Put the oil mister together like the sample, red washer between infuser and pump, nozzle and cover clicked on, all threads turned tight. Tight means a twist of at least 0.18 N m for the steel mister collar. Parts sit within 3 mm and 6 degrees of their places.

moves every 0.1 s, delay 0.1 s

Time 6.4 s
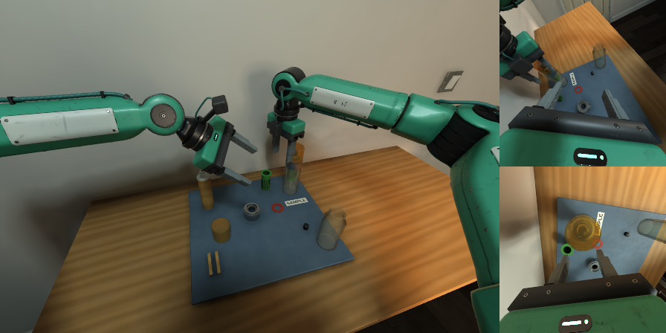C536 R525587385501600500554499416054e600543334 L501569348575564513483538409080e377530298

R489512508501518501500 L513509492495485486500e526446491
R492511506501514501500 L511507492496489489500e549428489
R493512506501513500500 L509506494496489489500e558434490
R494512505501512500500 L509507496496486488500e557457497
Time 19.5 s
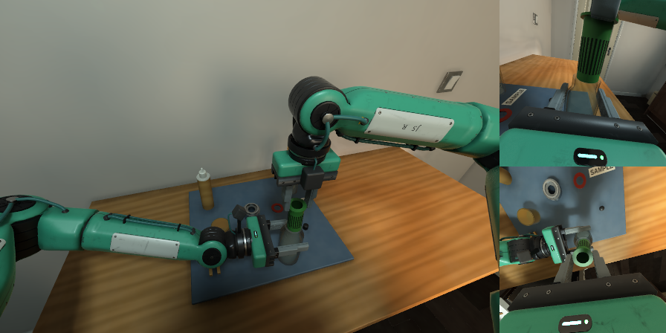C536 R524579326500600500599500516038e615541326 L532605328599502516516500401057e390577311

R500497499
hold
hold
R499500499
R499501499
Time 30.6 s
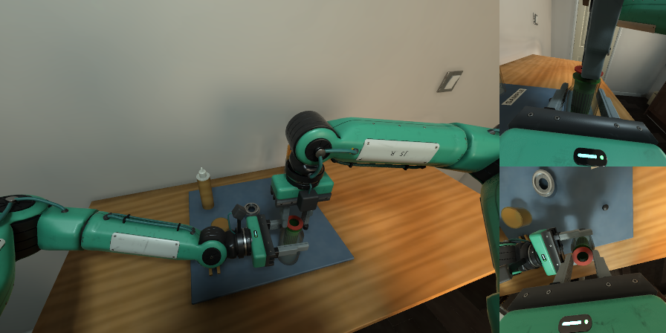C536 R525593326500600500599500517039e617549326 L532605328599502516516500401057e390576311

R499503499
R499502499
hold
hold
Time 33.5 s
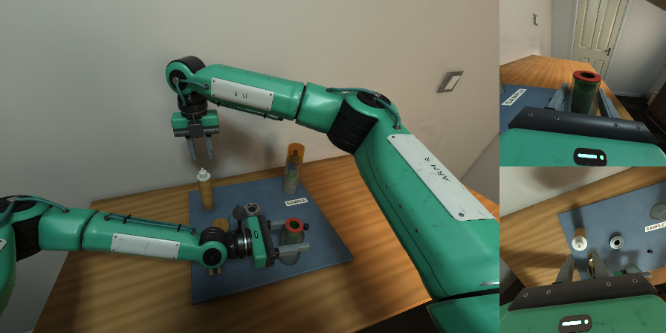C536 R465580371501600500599499516034e553539342 L532605328599501516516500401057e390577311

hold
hold
hold
hold
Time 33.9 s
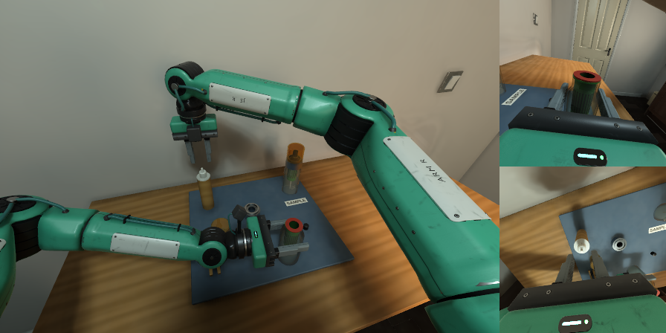C536 R464581371500600500599500516034e552540342 L532605328599501516516500401057e390577311

R502500499
hold
hold
hold
R499507499
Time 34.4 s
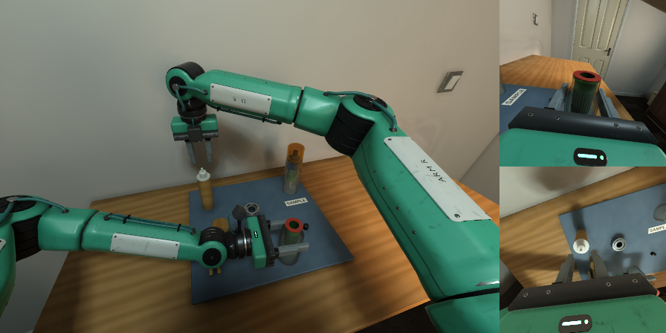C536 R465582372500600500599500516034e552540342 L532605328599501516516500401057e390577311

R499515498
R499520498
R500520499
R500519499
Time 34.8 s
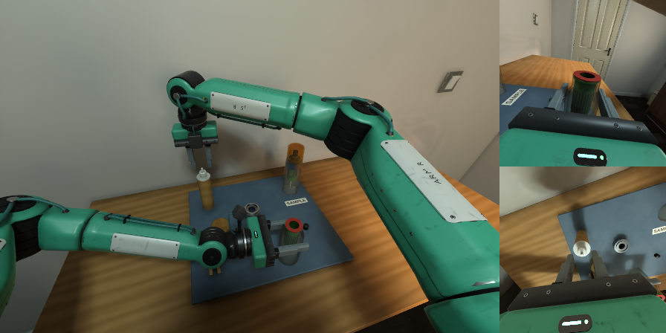C536 R464587371500600500599500516034e552543343 L532605328599501516516500401057e390577311

R500515499
R501508499
hold
hold
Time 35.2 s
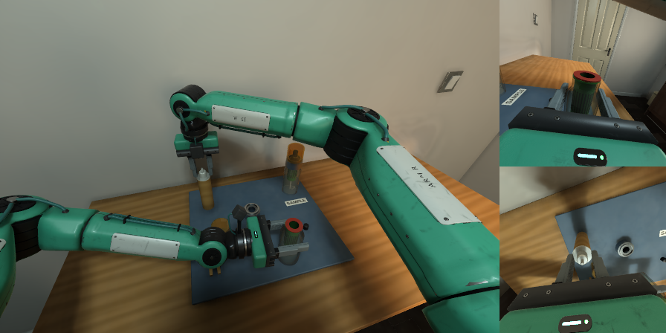C536 R464594371500600500599500516034e553547343 L532605327599501516516500401057e390577311

hold
R500499499500500500482
hold
hold
hold
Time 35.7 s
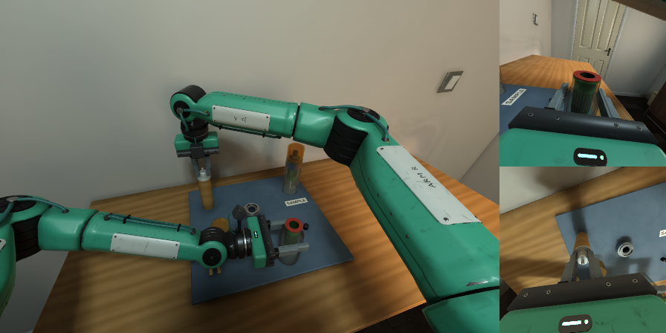C536 R464594371500600500599500516021e553547343 L532605328599501516516500401057e390577311

R501494499
R501484499500500500495
R500471499
R500458499
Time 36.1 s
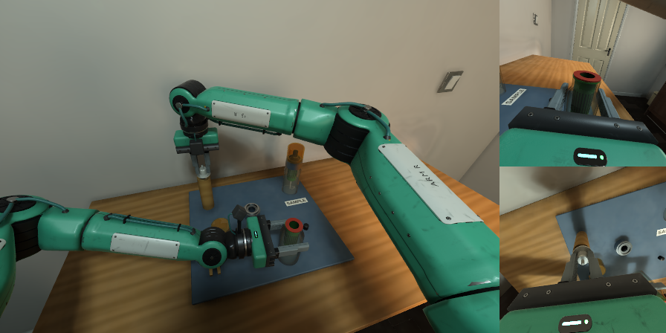C536 R464590371500600500599500516020e553545343 L532605327599501516516500401057e390577311

R500450499
R500448498
R502451497
R507456494e501469491
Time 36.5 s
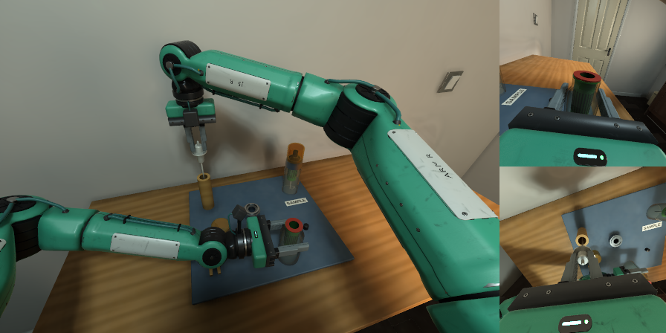C536 R464572371500600500599500516020e550535341 L532605328599501516516500401057e390577311

R516463488e514469491
R527469480500500501500e529471491
R536477474e539475491
R540482471e543483492
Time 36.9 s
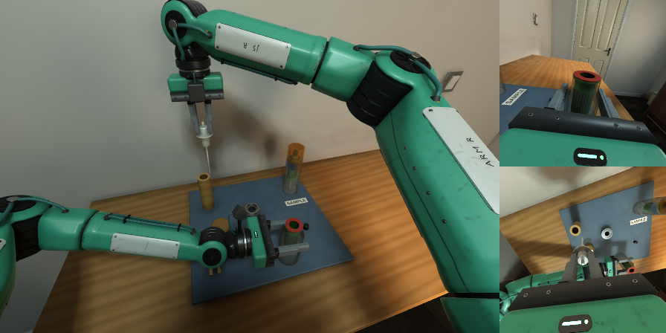C536 R473554365499600501599500516020e557522337 L532605327599501516516500401057e390577311

R541487469
R541491469
R541493469
R542494468e542498489
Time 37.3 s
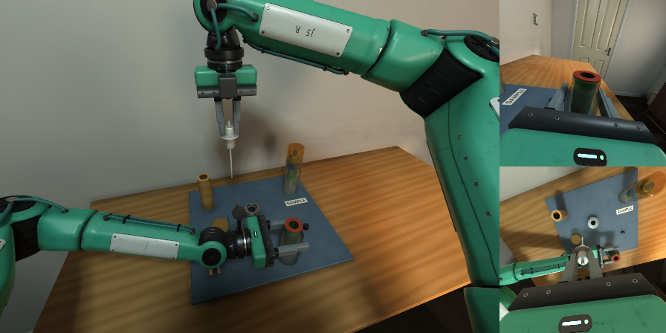C536 R490549352499600501599501516020e576517333 L532605328599501516516500401057e390577311

R542496468e544490482
R542498468e543492480
R541501468e542501482
R541505468e541508483
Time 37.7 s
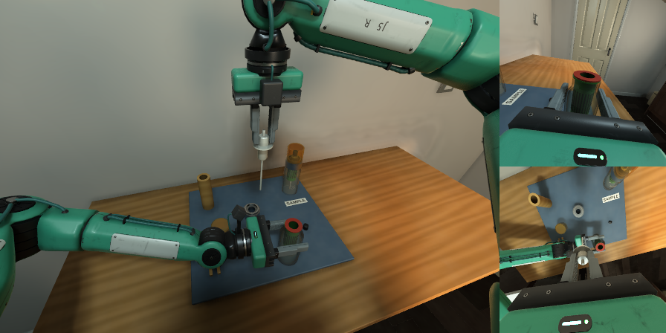C536 R508548339499600501599500516020e596514326 L532605328599502516516500401057e390577311

R538510471e538512485
R532517475499500500500e533514487
R522522482
R511522490
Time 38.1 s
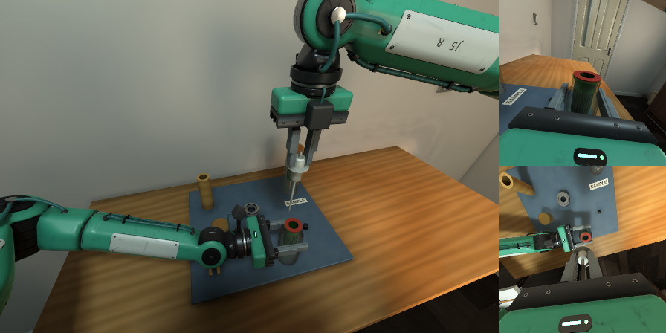C536 R523554328499600501599501516020e612518319 L532605328599502516516500401057e389577311

R503515496
R500506499
hold
hold
